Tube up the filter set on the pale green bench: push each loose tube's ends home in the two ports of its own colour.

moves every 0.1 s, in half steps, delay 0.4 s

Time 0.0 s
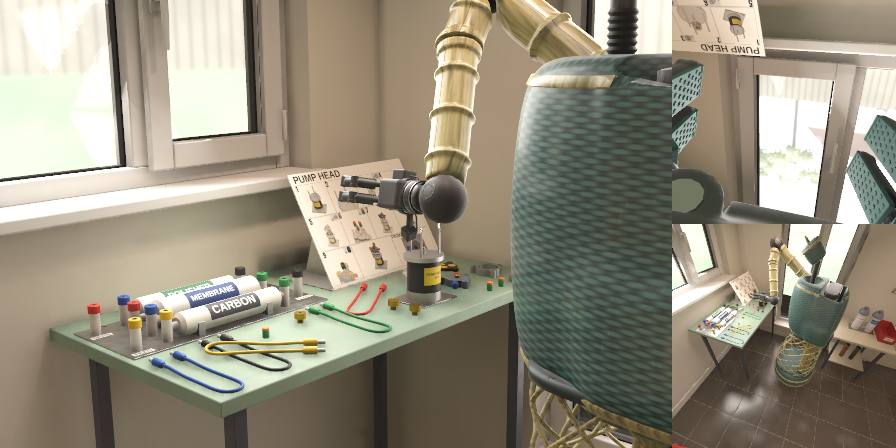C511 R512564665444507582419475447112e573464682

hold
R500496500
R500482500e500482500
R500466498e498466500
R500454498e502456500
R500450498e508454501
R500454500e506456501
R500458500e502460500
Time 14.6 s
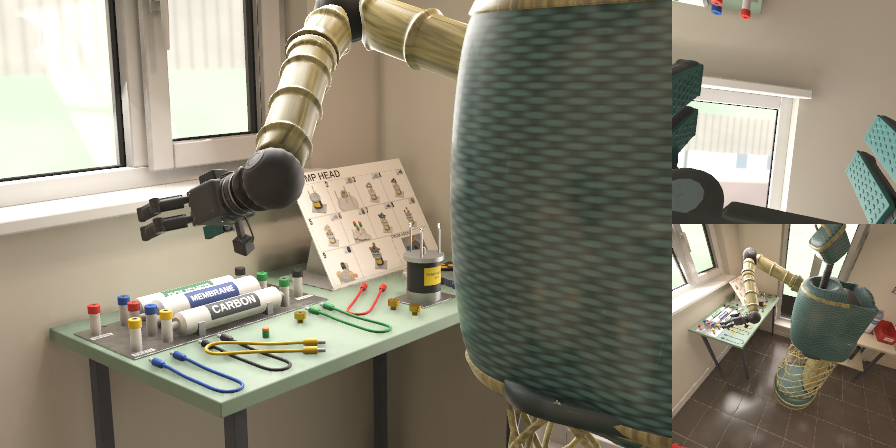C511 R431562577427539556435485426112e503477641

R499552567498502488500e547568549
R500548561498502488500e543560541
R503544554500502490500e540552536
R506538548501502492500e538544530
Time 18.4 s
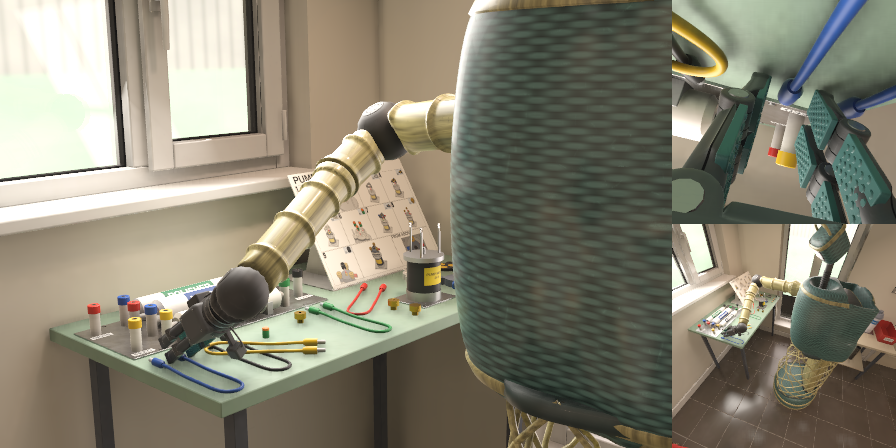C511 R423624616441557557430500428032e522534665

hold
R500490500
R500478500
R500458498
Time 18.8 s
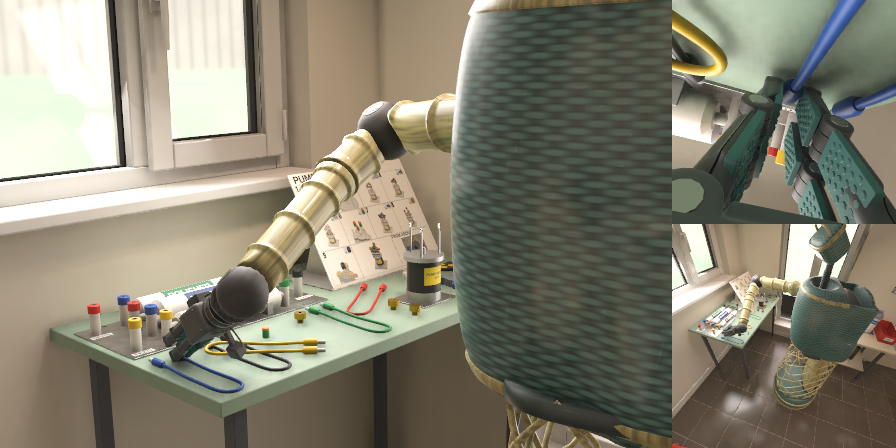C511 R423624616441557557430499428014e522534665

R497440496
R493418493
R486402488502500498500
R481396483503496495500
R475396484509490490500
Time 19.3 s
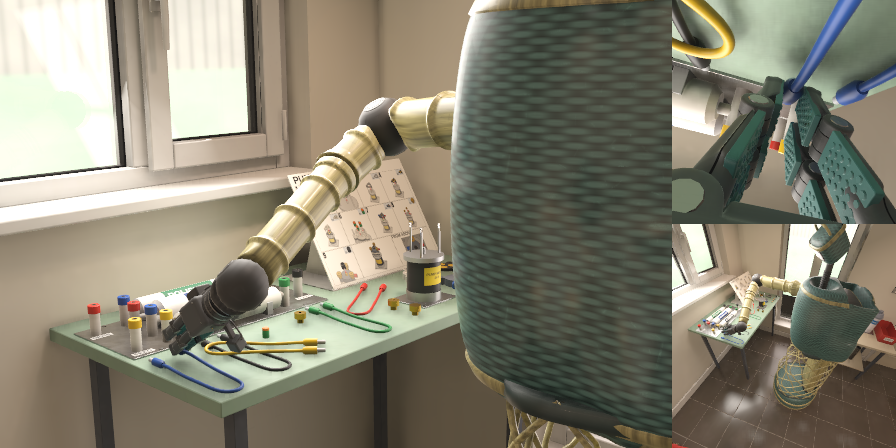C511 R423619616441557557430500428014e523531666

R472410489522474476500
R472426492534458462500
R471434495539450457500
R471432495539448455500
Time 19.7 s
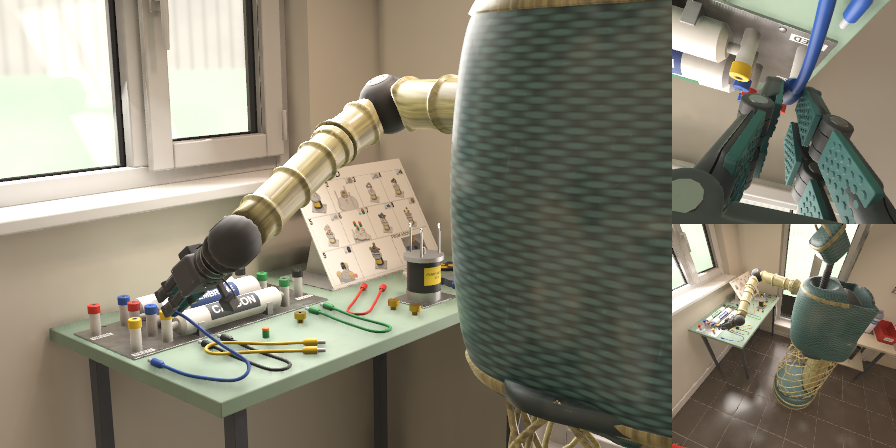C511 R420599614441557557431501428014e523519667

R471434497539450455500
R469434497539450455500
R469434495539450455500e496408462
R469432495539450455500e497412460
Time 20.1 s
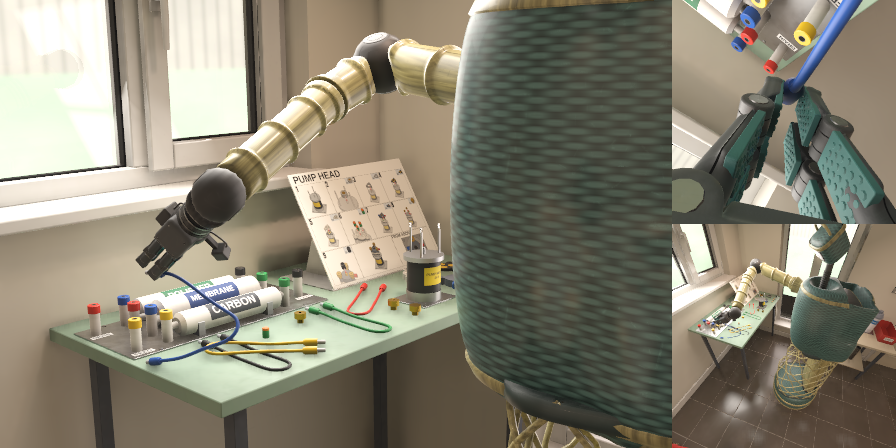C511 R414582612440559554458533416014e520498663

R471434497541450455500e496414454
R471434497541450455500e498418452
R480436501539450455500e505426457
R497440509539448455500
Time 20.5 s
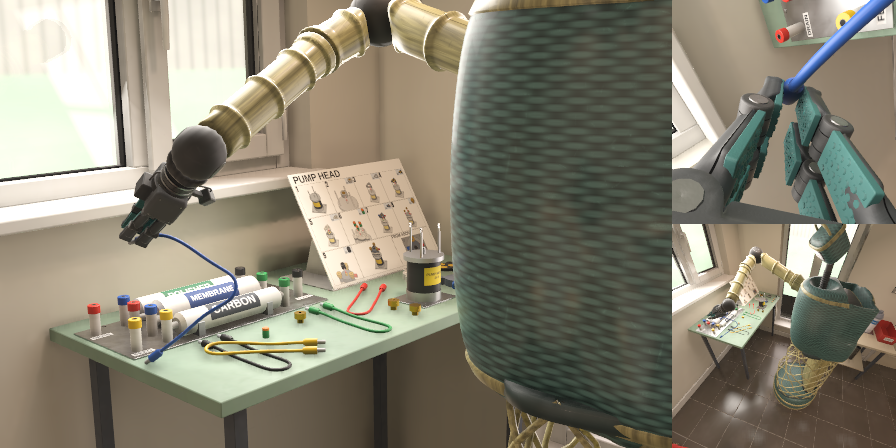C511 R408568611441564550506565424014e519476656

R539454530537446457500
R579468550536446460500
R602486562536444460500
R606506561535444458500
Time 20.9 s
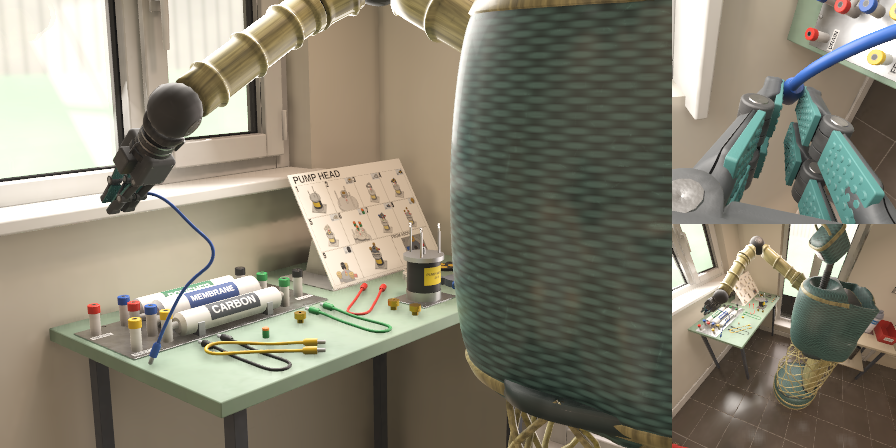C511 R402553611445568548554573457014e519458646

R597526557532448460500e583480533
R588536552529452465500
R566534542522464474500
R543522525513478484500
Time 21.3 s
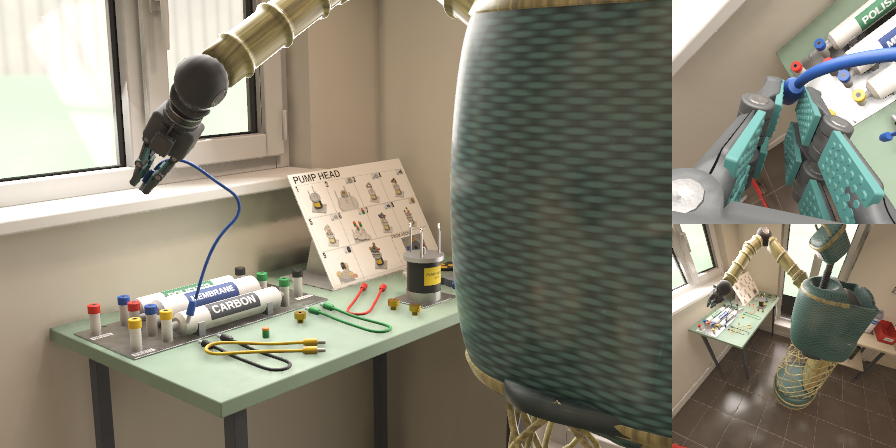C511 R416546620447571546582557506014e535445648

R518512509507490491500
R504504501
R500500500
hold
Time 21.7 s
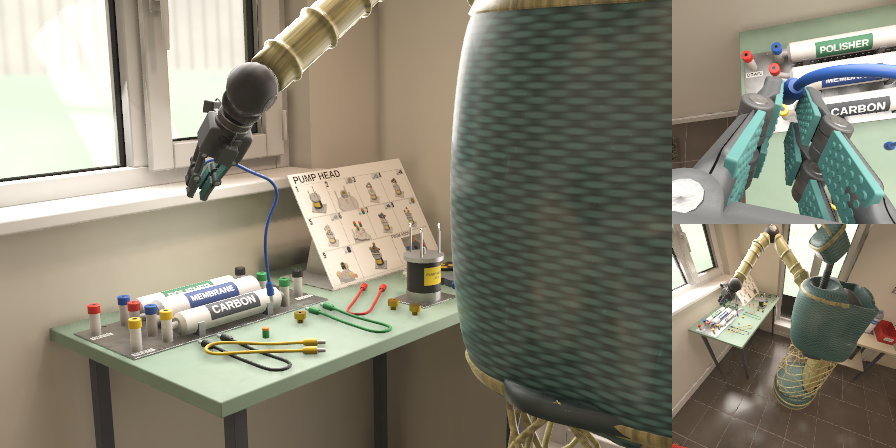C511 R435552632450575544584531545014e550442654

hold
hold
hold
hold
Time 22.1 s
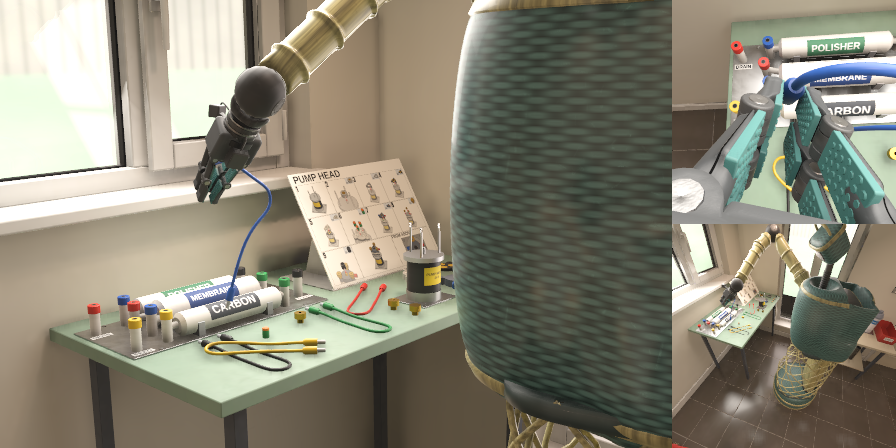C511 R437554633451575544583526549014e552442654

hold
hold
hold
hold
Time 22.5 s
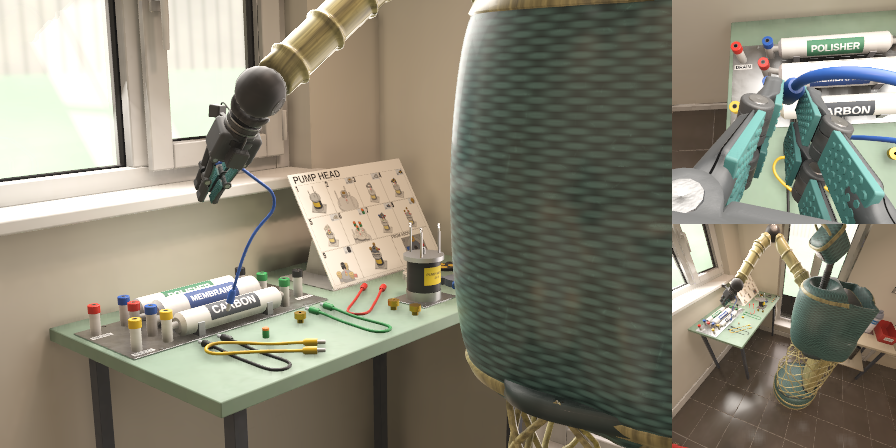C511 R437554633451575544583526549014e552442654

hold
hold
hold
hold
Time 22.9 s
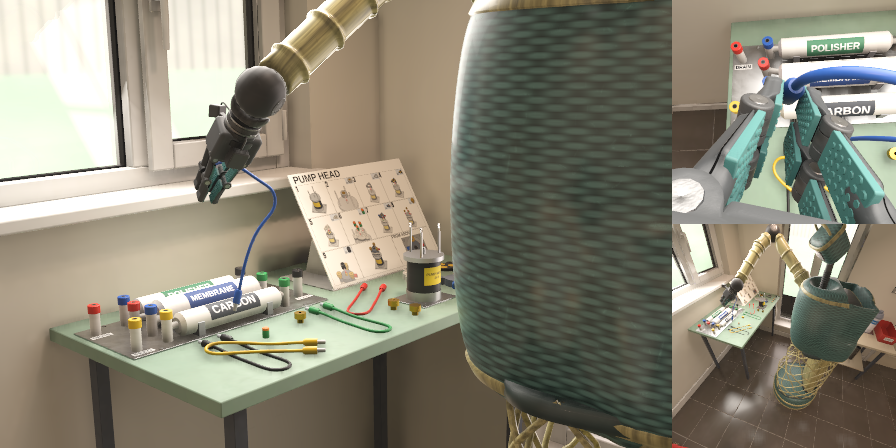C511 R437554633451575544583526549014e552442654

hold
hold
hold
hold
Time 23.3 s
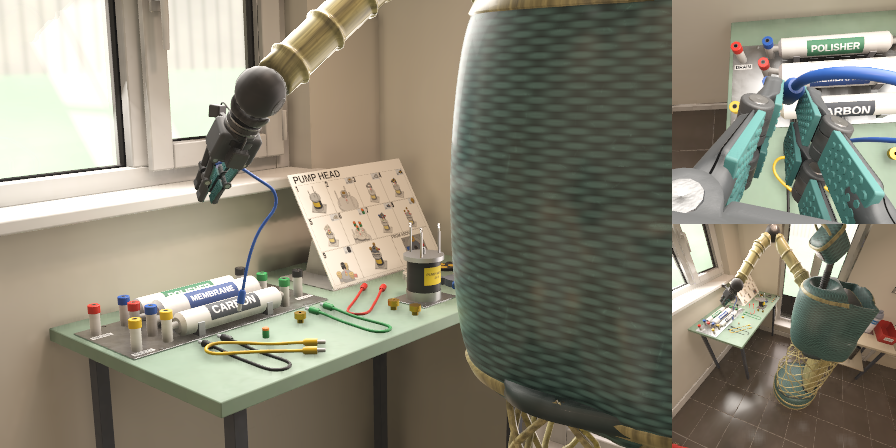C511 R437554633451575544583526549014e552442654

hold
hold
hold
hold
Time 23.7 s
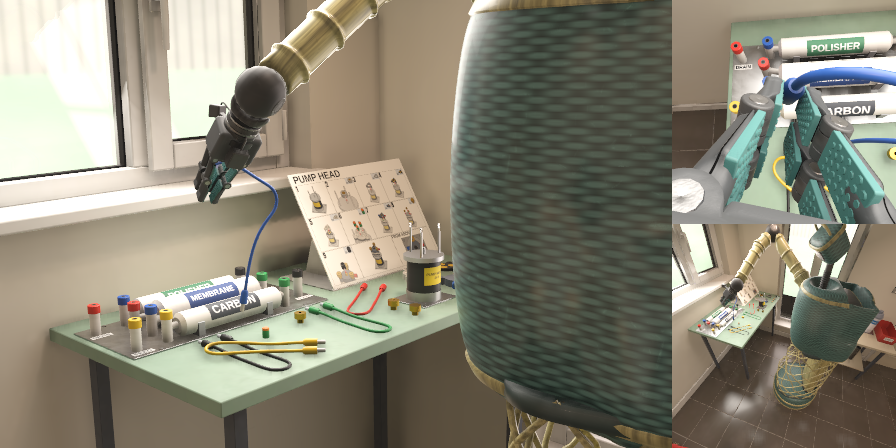C511 R437554633451575544583526549014e552442654

hold
hold
hold
hold
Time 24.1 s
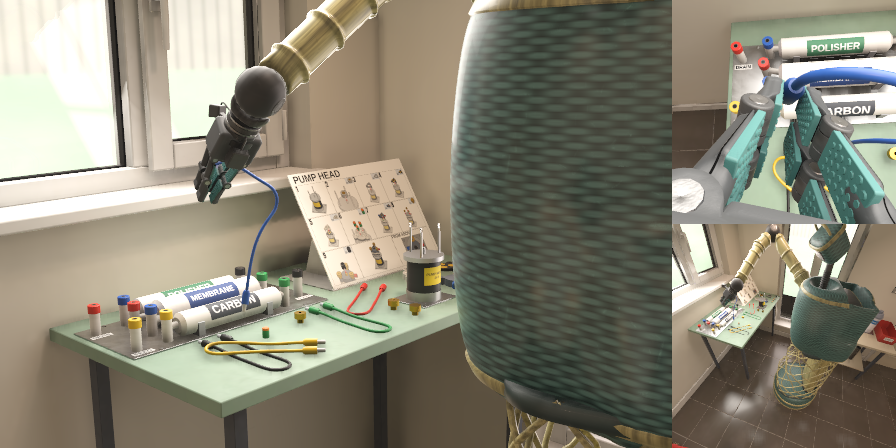C511 R437554633451575544583526549014e552442654

hold
hold
R513500492500502500500
R530500483
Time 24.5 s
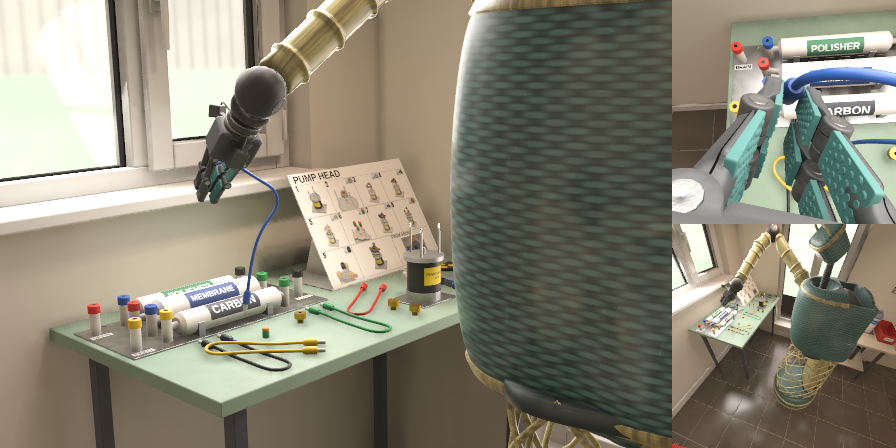C511 R437554633451575544583526549014e552442654

R554498469500504498500
R574498457499506496500e526486500
R587498451499508496500
R587504453497510494500
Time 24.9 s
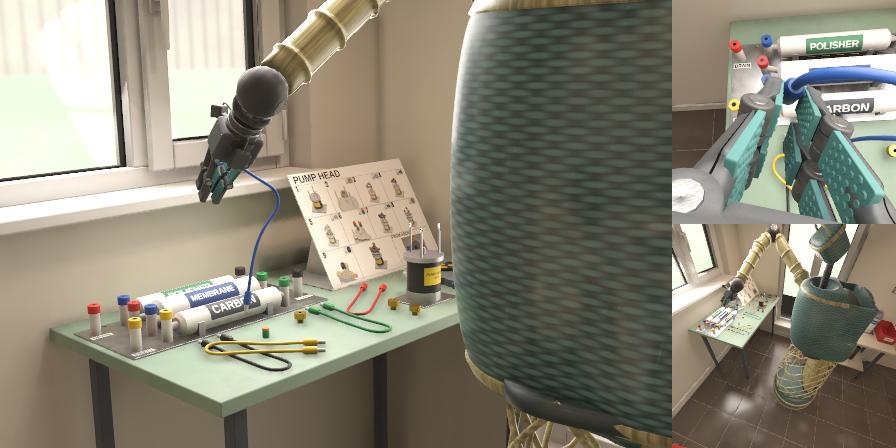C511 R439554632451575544583526549014e552441654

R567524464497512492500
R537546480497514492500
R494554501499512494500e447526501
R457552521499510494500
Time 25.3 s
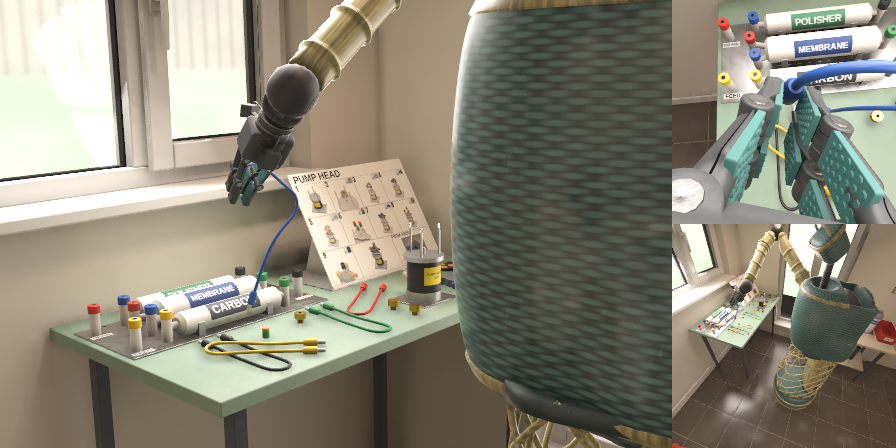C511 R455554623454576545586525545014e558438654

R431540536497514494500
R418528544497518494500
R410522546497520492500
R410522546499522492500e430534483
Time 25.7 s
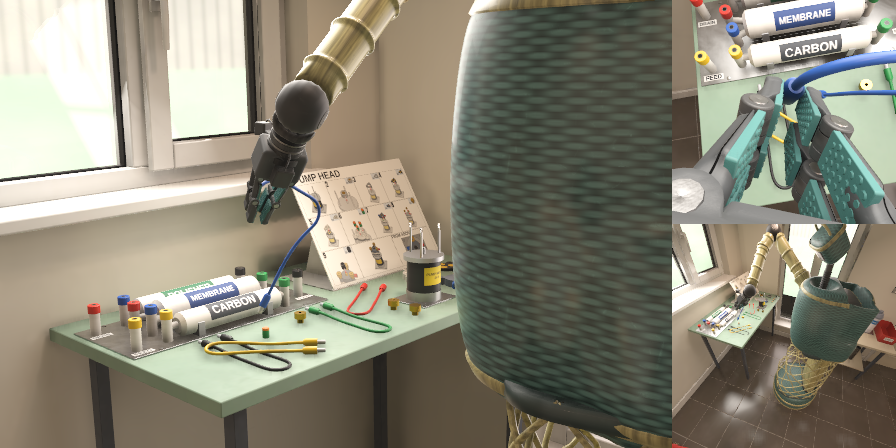C511 R460563620462579548591522536014e553440653

R411522547499522492500
R411524547499522492500
R411524547501522494500
R410526546501522494500
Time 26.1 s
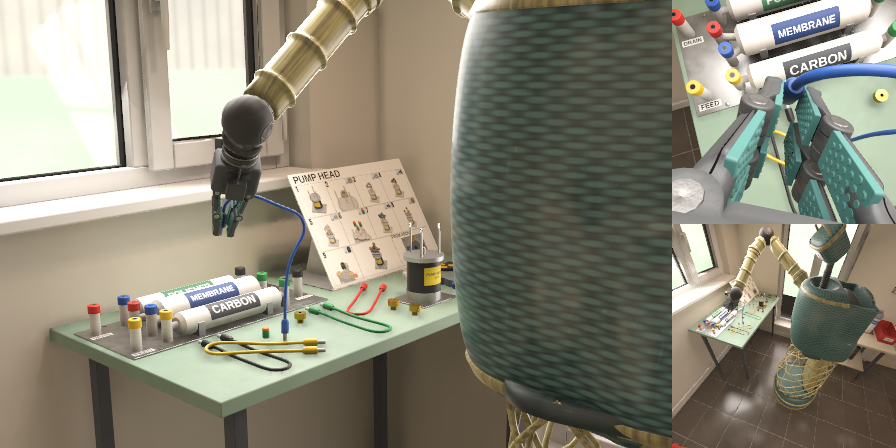C511 R442570630474582550596517522014e538446650

R410528546501522494500
R413530547501520494500
R413534547503520493500
R414536545503522493500
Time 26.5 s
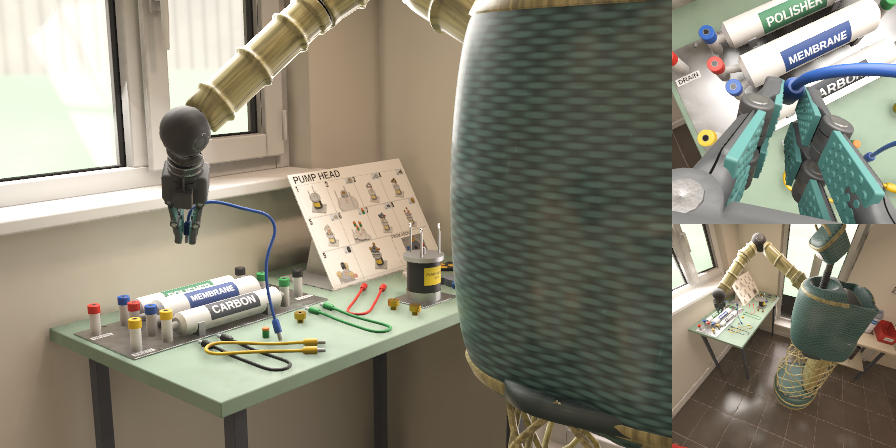C511 R422575641488584553599511505014e522455646

R414540543505522493500
R418546542505520493500
R429556536505516495500
R442560530504512497500
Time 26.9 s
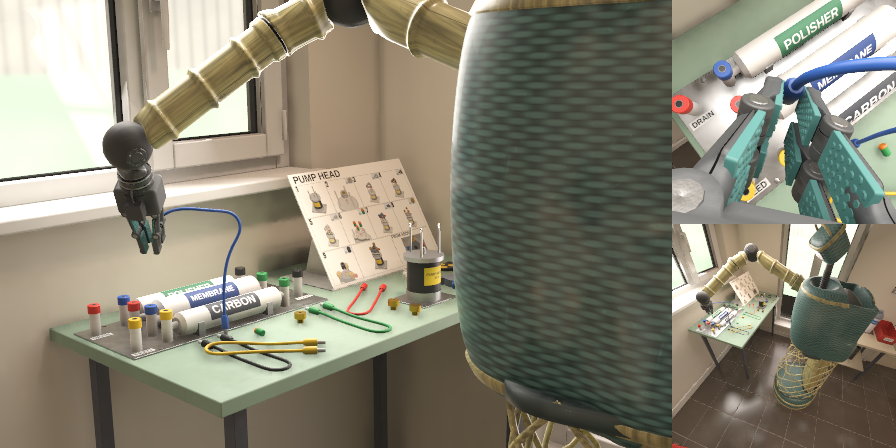C511 R403583652503584554599505488014e505470640

R463552520
R482536511
R495516505
hold
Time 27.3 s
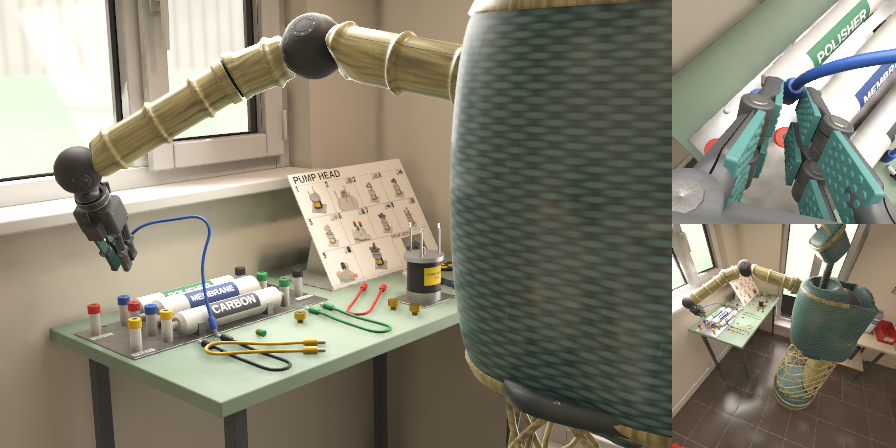C511 R387594660515583554596499473014e488492629

hold
hold
R500506500
R502512500
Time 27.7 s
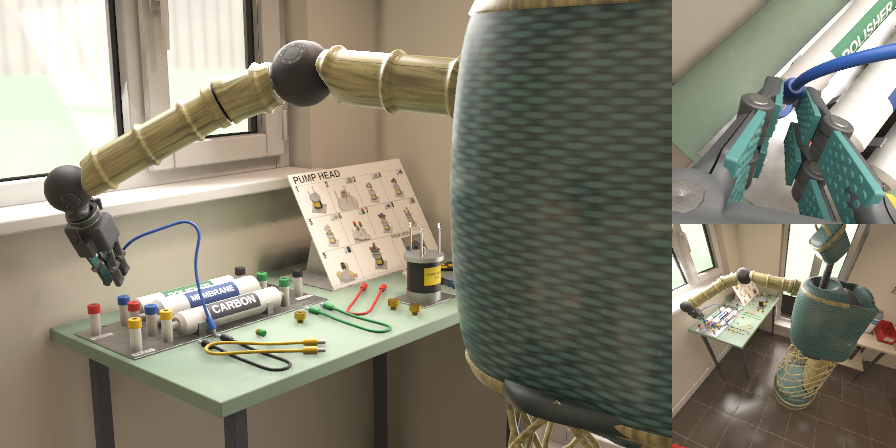C511 R383600663516582555596500472014e483504625

R502522500502500500500
R502528500
R500528498
R500520498
R500512500
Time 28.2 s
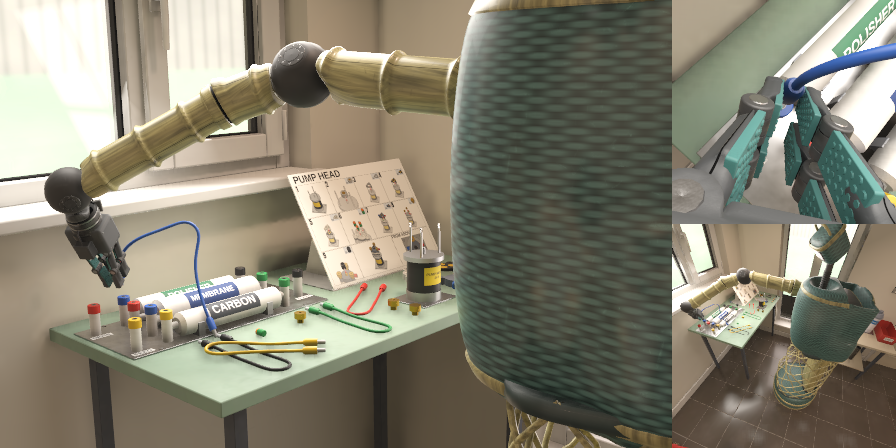C511 R383602663516582555596500472014e483505625

R500508500
hold
hold
hold
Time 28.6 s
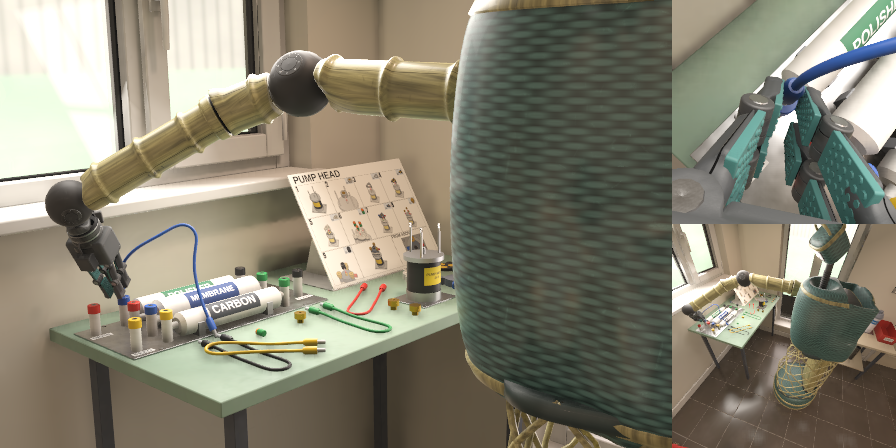C511 R383607663516582555596500472014e482509624

R500506500
R500512500498500500500
R500520500
R500528500496500501500
R500532502
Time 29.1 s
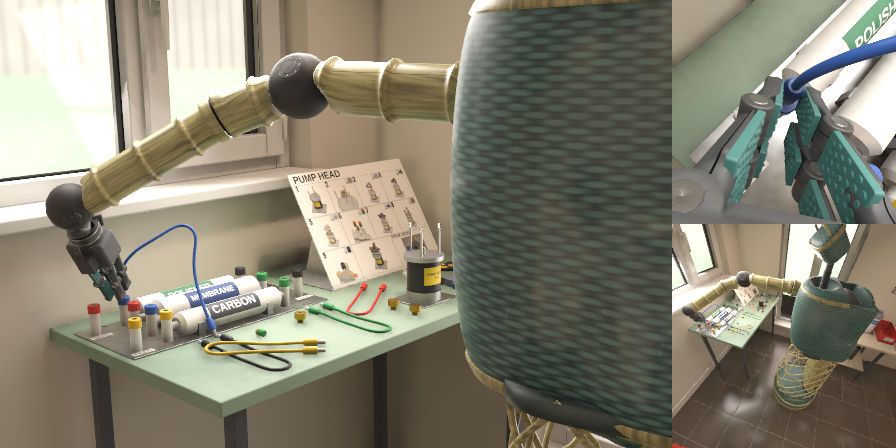C511 R383608663516582556596500472014e482510624

R502540502494500501500
R500542502
R500540502
R500540502492498501500
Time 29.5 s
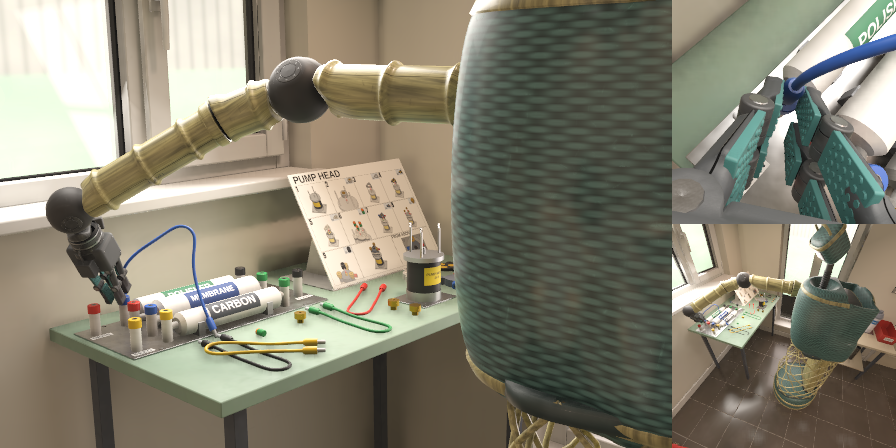C511 R383610663516582555596500472014e482512623

R500538502
R502528502492498499500
R502516500494498499500
R500504500
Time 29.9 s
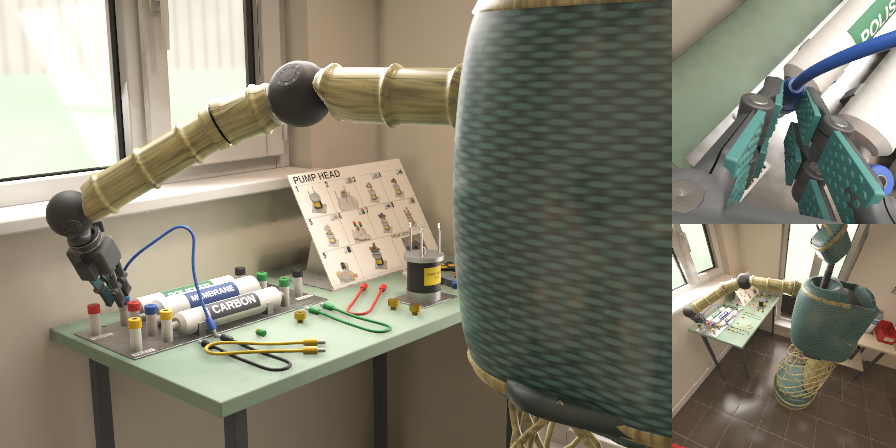C511 R383611663516581556596501472014e481514622

R500494500498500498500
R500492500
hold
hold
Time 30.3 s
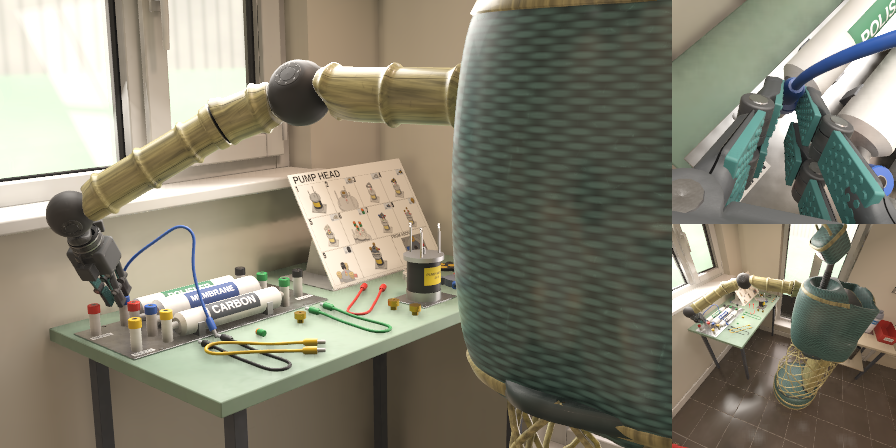C511 R383611663516581556596501472014e481512623

R500492500500500500510
hold
R502496498
hold
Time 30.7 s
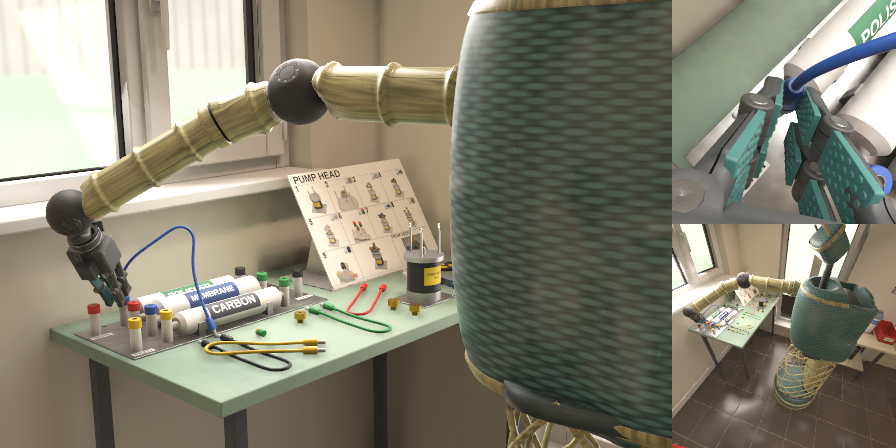C511 R383611663516582555596500472014e482512624

R499498496
R498488490
R495474483
R491460473
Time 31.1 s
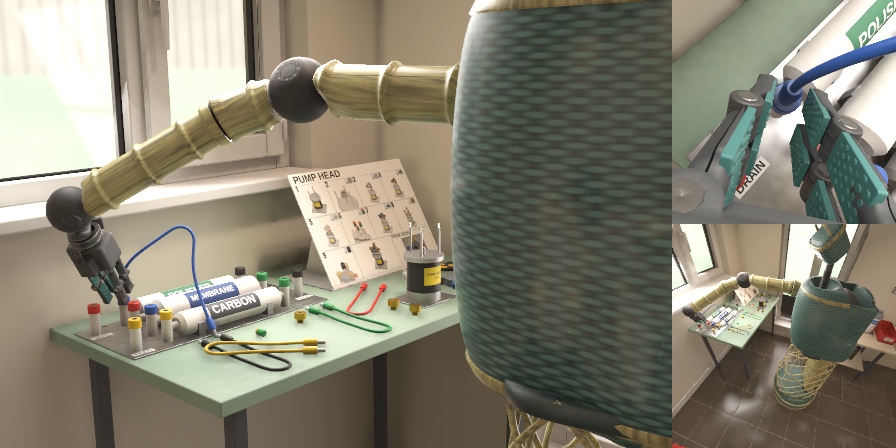C511 R383610663516582555596500472024e482511624

R491458471
R496470478
R498482488
hold
